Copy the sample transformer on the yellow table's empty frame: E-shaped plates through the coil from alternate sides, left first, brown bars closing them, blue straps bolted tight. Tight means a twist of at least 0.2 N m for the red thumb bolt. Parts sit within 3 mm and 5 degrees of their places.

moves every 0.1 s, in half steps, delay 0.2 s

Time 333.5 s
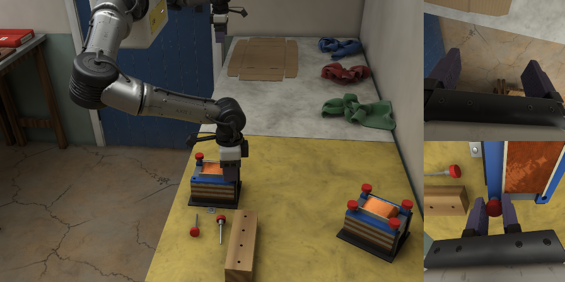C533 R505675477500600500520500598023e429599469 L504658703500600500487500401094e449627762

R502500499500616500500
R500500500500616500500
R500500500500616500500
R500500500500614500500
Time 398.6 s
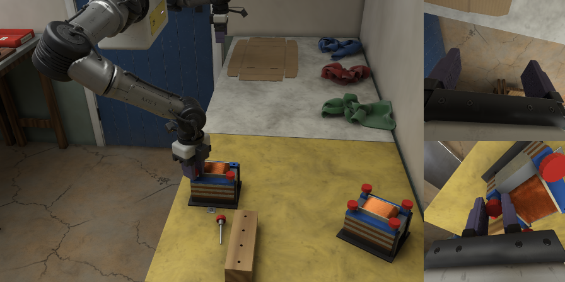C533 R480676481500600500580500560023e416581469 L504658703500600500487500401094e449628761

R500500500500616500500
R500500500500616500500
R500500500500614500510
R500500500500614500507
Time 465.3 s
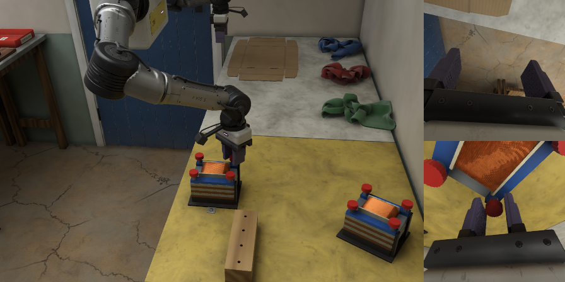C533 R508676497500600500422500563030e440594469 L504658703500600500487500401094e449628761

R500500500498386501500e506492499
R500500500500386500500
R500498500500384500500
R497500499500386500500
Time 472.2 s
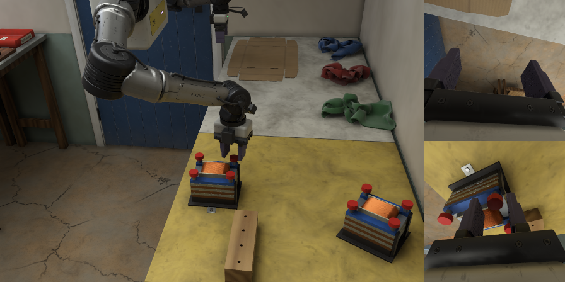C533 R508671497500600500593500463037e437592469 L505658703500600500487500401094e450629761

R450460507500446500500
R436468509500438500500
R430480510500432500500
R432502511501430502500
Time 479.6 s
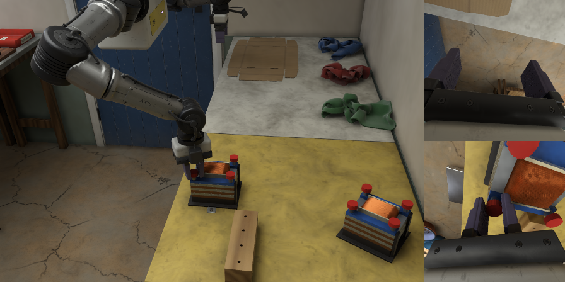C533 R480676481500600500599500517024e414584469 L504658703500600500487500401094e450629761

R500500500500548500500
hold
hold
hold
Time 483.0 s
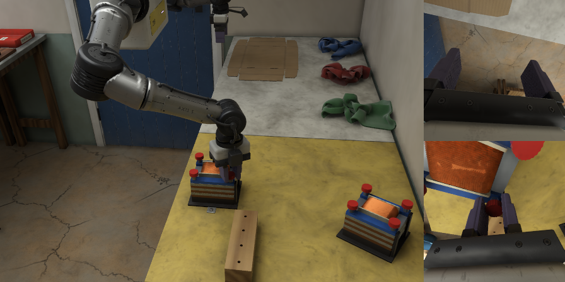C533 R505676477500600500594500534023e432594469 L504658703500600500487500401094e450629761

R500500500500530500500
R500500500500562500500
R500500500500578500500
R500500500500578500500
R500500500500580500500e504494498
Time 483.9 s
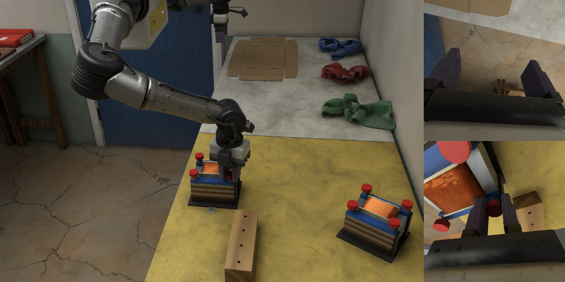C533 R505676477500600500586500449023e433593469 L504658703500600500487500401094e450629761

hold
hold
hold
hold
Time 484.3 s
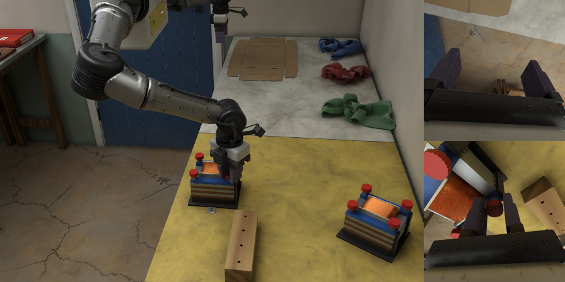C533 R505676477500600500573500432035e433593469 L504658703500600500487500401094e450629761

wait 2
R500492500
R500484500500500500503
R499470503500494500500
R501462508500486500500
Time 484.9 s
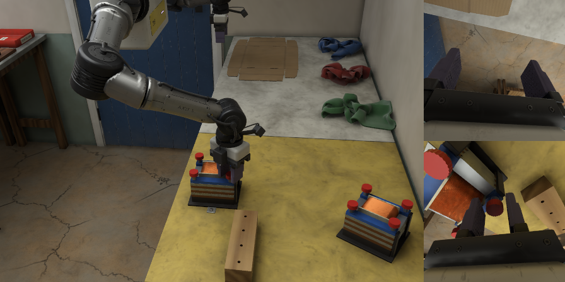C533 R505675477500600500573500432035e432593469 L504658703500600500487500401094e450629761

R504456518500472500500
R505454526500460500500
R506450537500444500500
R508450547500430500500
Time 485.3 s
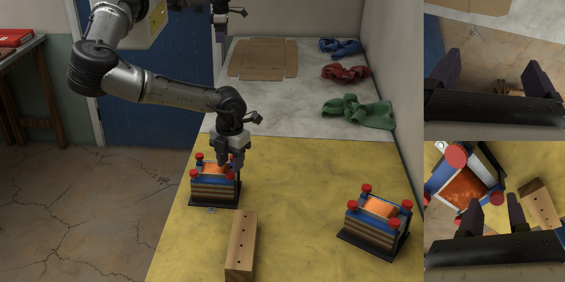C533 R506666480500600500584500446038e430591468 L504658703500600500487500401094e450629761

R509462553500422500500
R510482555501418502500
R509508549501418502500
R506532541500420500500
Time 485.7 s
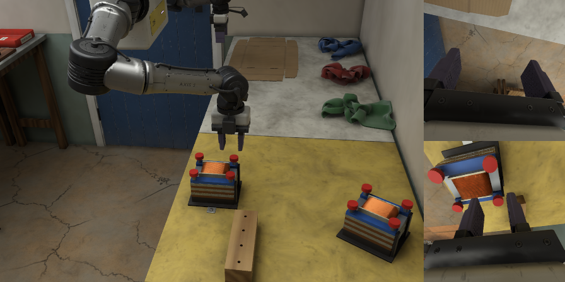C533 R507658490500600500600500497038e432591468 L504658703500600500487500401094e450629761

R503554527500428500500
R500564515500440500500
R500562504500456500500e521514504
R500552500500470500500
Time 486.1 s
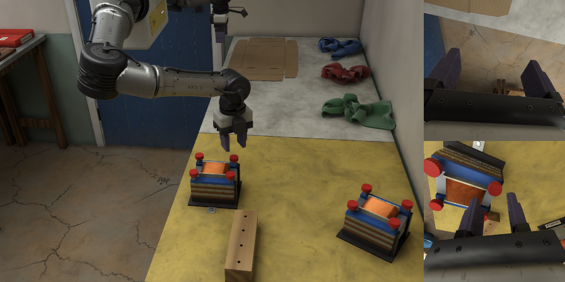C533 R508668497500600500588500547038e436594469 L504658703500600500487500401094e450629761

R502536499500484500500
R500522500500494500462
hold
hold
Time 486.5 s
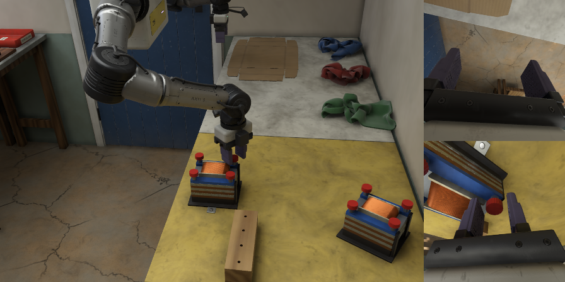C533 R508676497500600500581500559038e439596469 L504658703500600500487500401094e450628761

hold
hold
R500500500
hold
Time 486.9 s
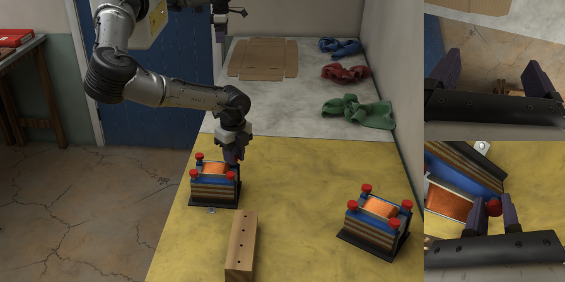C533 R508676497500600500581500559023e439596469 L504658703500600500487500401094e449629761

hold
R500500500500524500500
R500500500500548500500
R500500500500560500500
R500500500500558500500
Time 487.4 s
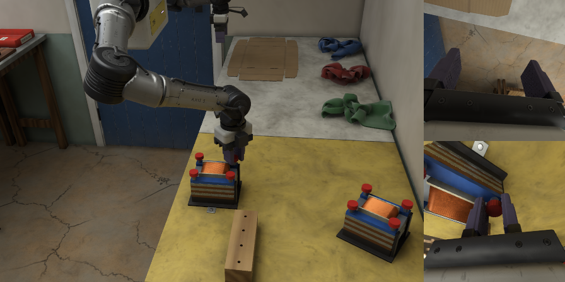C533 R508676497500600500589500546023e439597470 L504658703500600500487500401094e449629761

R500500500500482500500
hold
hold
hold
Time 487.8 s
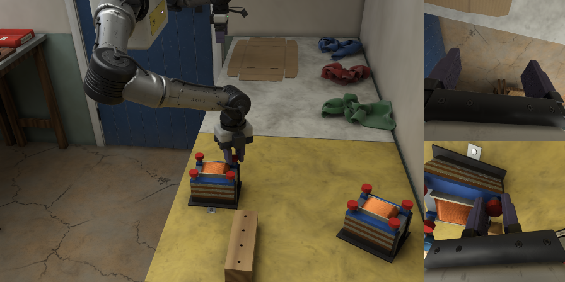C533 R508676497500600500590500544023e439597470 L504658703500600500487500401094e450629761

hold
R500500500500530500500
R500500500500562500500
R500500500500578500500
R500500500500576500511
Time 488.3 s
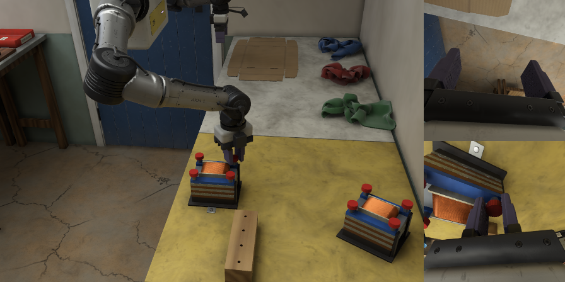C533 R508676497500600500595500532024e439597470 L504658703500600500487500401094e449629761

R500500500500550500500
hold
hold
hold
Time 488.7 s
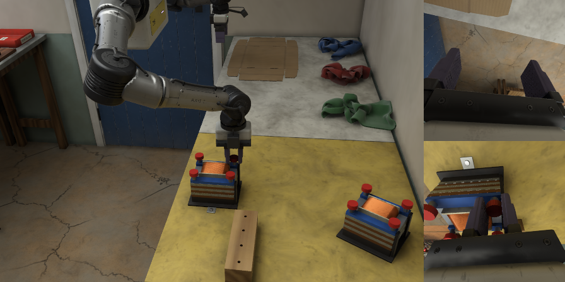C533 R508676497500600500600500491024e439597470 L504658703500600500487500401094e449629761

hold
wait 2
R500492500
R500484500500500500503
R497470499500496500500
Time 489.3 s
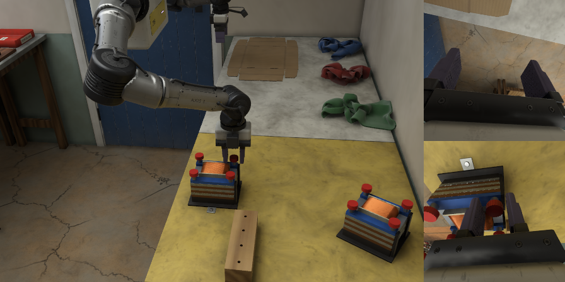C533 R508676497500600500599500490035e438597470 L504658703500600500487500401094e449629761

R492462501500490500500
R479460503500478500500
R468464506500468500500
R449468508500456500500
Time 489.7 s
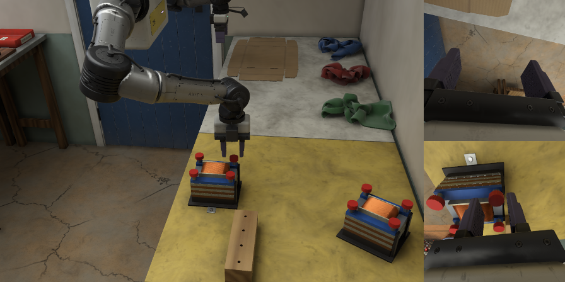C533 R506669497500600500600500498038e435594469 L505658703500600500487500401094e449629761

R434476510500448500500
R425492510501442502500
R426510511501440502500
R439528510500446500500
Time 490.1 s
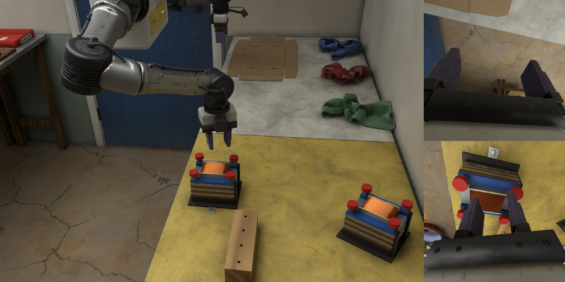C533 R494664499500600500595500533038e424588468 L504658703500600500487500401094e449629761

R455538507500456500500
R473546503500468500500
R488546503500478500500
R496536502501488502500
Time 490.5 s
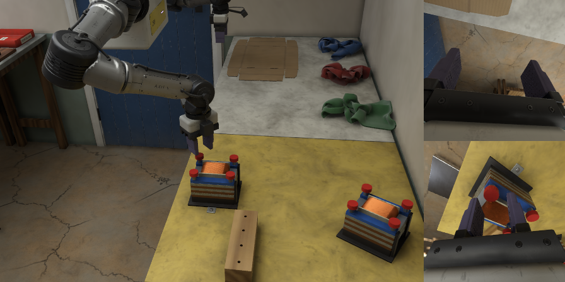C533 R484671500500600500579500561038e419586469 L504658703500600500487500401094e449629761

R500520500500494500462
hold
R500502500500500500500
hold
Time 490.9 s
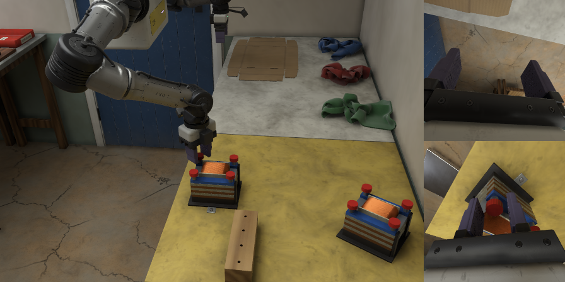C533 R484676501500600500575500566038e421588469 L504658703500600500487500401094e450629761

hold
hold
hold
hold
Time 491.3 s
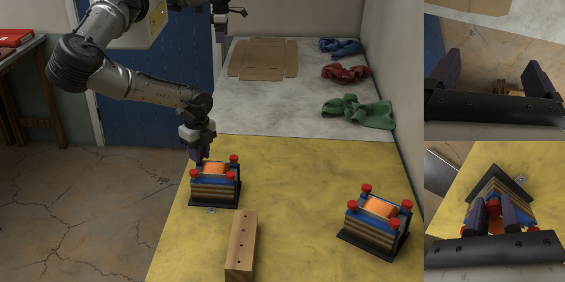C533 R484676501500600500575500566023e421588469 L504658703500600500487500401094e449629761

R500500500500532500500
R500500500500562500500
R500500500500576500500
R500500500500580500500
R500500500500580500500
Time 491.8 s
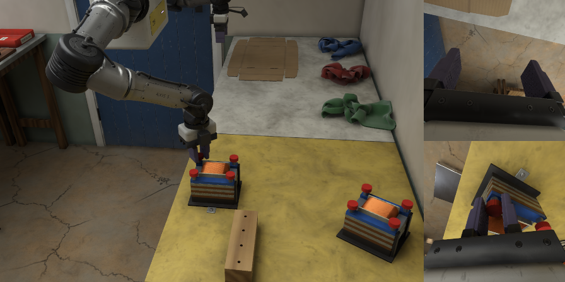C533 R484676501500600500593500538024e421588469 L504658703500600500487500401094e449628761

R499500498500578500500
R499500498500578500500
R500500500500576500511
R500500500500548500500
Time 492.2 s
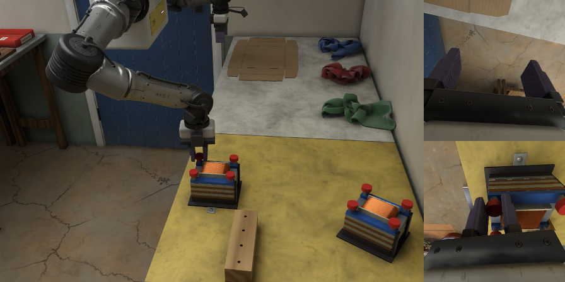C533 R484676501500600500599500484024e421588469 L504658703500600500487500401094e449629761

R500500500500520500500
hold
hold
hold
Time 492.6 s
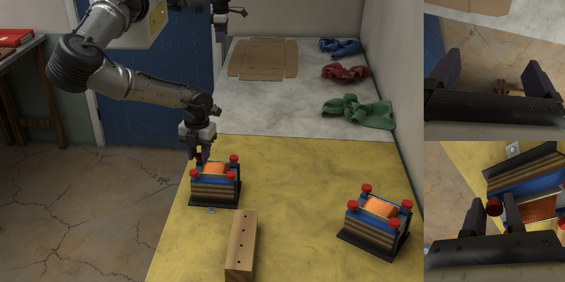C533 R484676501500600500593500463035e421588469 L504658703500600500487500401094e450629761

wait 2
R500492500
R500482500
R497464499
R493450499500500500540
R488438497500500500540
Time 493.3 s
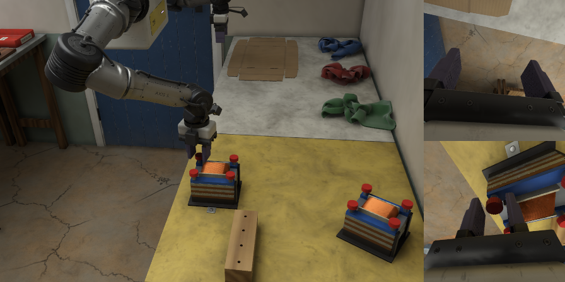C533 R484674501500600500593500463035e420586469 L504658703500600500487500401094e449629761

R481432497500500500540
R465434496500500500540
R448442491500500500540
R426460487500500500540
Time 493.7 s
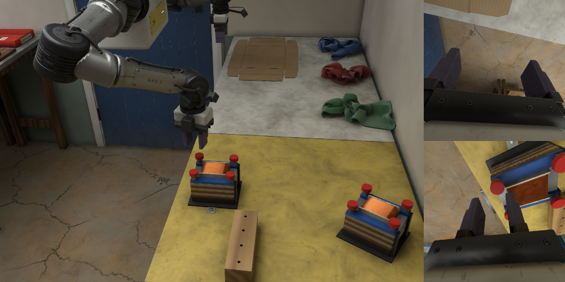C533 R481661500500600500593500463037e411579470 L505658703500600500487500401094e449629761

R409478484501500502540e410440534
R405492484501500502534
R413498487
R434500490
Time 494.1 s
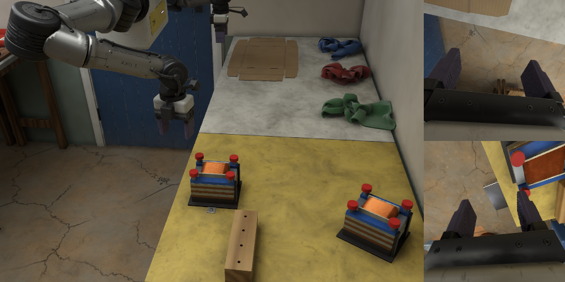C533 R465653497500600500593500463073e394567477 L504658703500600500487500401094e449629761

R462500493
R483500497
hold
hold
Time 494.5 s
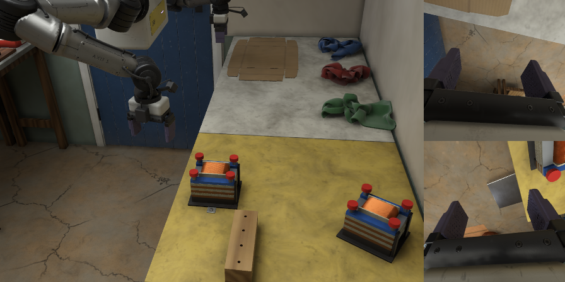C533 R453653496500600500593500463094e387561482 L504658703500600500487500401094e449629761

hold
hold
hold
hold
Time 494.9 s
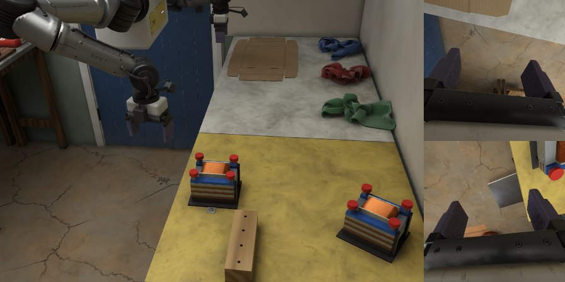C533 R453653496500600500593500463094e387560482 L504658703500600500487500401094e449629761

hold
hold
hold
hold
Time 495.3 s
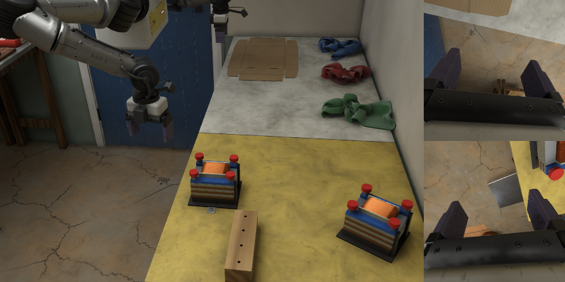C533 R453653496500600500593500463094e387560482 L504658703500600500487500401094e449629761

done
